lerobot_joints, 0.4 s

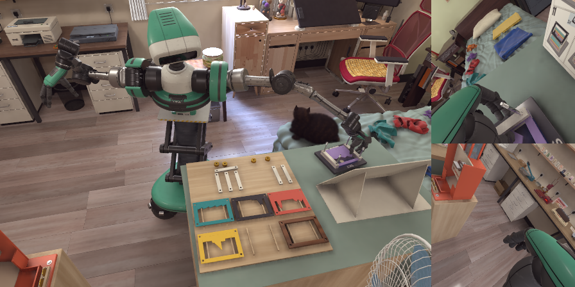R joints 132 102 -72 128 -100 115 -126, 327 -449 309, 0 0 -100, 76 -65 0, 96, tips 15 -12 123, 21 106 124, 4 106 125, -13 107 122, -28 104 102. L joints -31 113 -33 41 129 -49 70, 242 877 42, -2 -3 -100, 42 -91 2, 25, tips 15 -26 124, 24 -66 125, 7 -66 126, -10 -41 62, -22 -40 56. Torso joints 192. Base. Camera 1248 294 925, -75 -7 -66, -9 100 0
{"right_j1.pos": 132.3, "right_j2.pos": 101.7, "right_j3.pos": -71.6, "right_j4.pos": 127.6, "right_j5.pos": -100.2, "right_j6.pos": 115.2, "right_j7.pos": -126.0, "right_grip.pos": 100, "right_thumb_x.pos": 15.0, "right_thumb_y.pos": -12.1, "right_thumb_z.pos": 123.1, "right_index_x.pos": 21.1, "right_index_y.pos": 105.7, "right_index_z.pos": 124.2, "right_middle_x.pos": 4.0, "right_middle_y.pos": 106.3, "right_middle_z.pos": 125.3, "right_ring_x.pos": -12.5, "right_ring_y.pos": 106.7, "right_ring_z.pos": 121.6, "right_little_x.pos": -28.1, "right_little_y.pos": 104.4, "right_little_z.pos": 102.2, "left_j1.pos": -30.7, "left_j2.pos": 113.1, "left_j3.pos": -32.9, "left_j4.pos": 41.4, "left_j5.pos": 128.6, "left_j6.pos": -49.4, "left_j7.pos": 70.0, "left_grip.pos": 26, "left_thumb_x.pos": 14.6, "left_thumb_y.pos": -26.5, "left_thumb_z.pos": 124.1, "left_index_x.pos": 24.0, "left_index_y.pos": -65.9, "left_index_z.pos": 125.0, "left_middle_x.pos": 6.5, "left_middle_y.pos": -66.1, "left_middle_z.pos": 125.5, "left_ring_x.pos": -10.2, "left_ring_y.pos": -41.2, "left_ring_z.pos": 62.4, "left_little_x.pos": -22.0, "left_little_y.pos": -39.7, "left_little_z.pos": 56.3, "t1.pos": 191.7, "forward.pos": 0.0, "left.pos": 0.0, "turn_left.pos": 0.0}

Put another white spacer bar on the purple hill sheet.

{"right_j1.pos": 132.3, "right_j2.pos": 101.8, "right_j3.pos": -71.6, "right_j4.pos": 127.6, "right_j5.pos": -100.2, "right_j6.pos": 115.2, "right_j7.pos": -126.0, "right_grip.pos": 100, "right_thumb_x.pos": 14.9, "right_thumb_y.pos": -12.0, "right_thumb_z.pos": 123.1, "right_index_x.pos": 21.1, "right_index_y.pos": 105.6, "right_index_z.pos": 124.3, "right_middle_x.pos": 3.9, "right_middle_y.pos": 106.3, "right_middle_z.pos": 125.3, "right_ring_x.pos": -12.6, "right_ring_y.pos": 106.7, "right_ring_z.pos": 121.6, "right_little_x.pos": -28.1, "right_little_y.pos": 104.3, "right_little_z.pos": 102.2, "left_j1.pos": -26.8, "left_j2.pos": 114.2, "left_j3.pos": -35.8, "left_j4.pos": 42.5, "left_j5.pos": 128.4, "left_j6.pos": -50.3, "left_j7.pos": 69.6, "left_grip.pos": 28, "left_thumb_x.pos": 14.8, "left_thumb_y.pos": -25.3, "left_thumb_z.pos": 124.6, "left_index_x.pos": 24.0, "left_index_y.pos": -66.1, "left_index_z.pos": 125.0, "left_middle_x.pos": 6.5, "left_middle_y.pos": -65.9, "left_middle_z.pos": 125.5, "left_ring_x.pos": -10.2, "left_ring_y.pos": -41.3, "left_ring_z.pos": 64.0, "left_little_x.pos": -21.9, "left_little_y.pos": -40.0, "left_little_z.pos": 57.7, "t1.pos": 191.7, "forward.pos": 0.1, "left.pos": -0.1, "turn_left.pos": 0.0}
